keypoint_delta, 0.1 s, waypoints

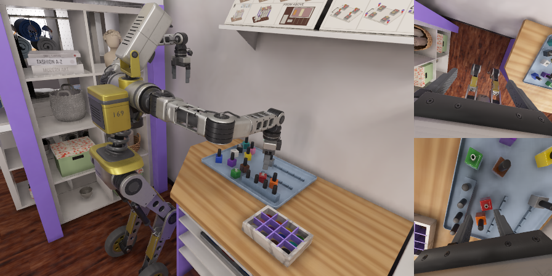R 277 525 872, 0 100 0, 26 0 97, 47. L -133 294 1365, 0 100 0, 69 0 -72, 110. Base. Camera 628, 2 43 90, 100 -5 0

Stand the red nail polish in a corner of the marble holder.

R502504510498500500502500500 L500500500 B500500500
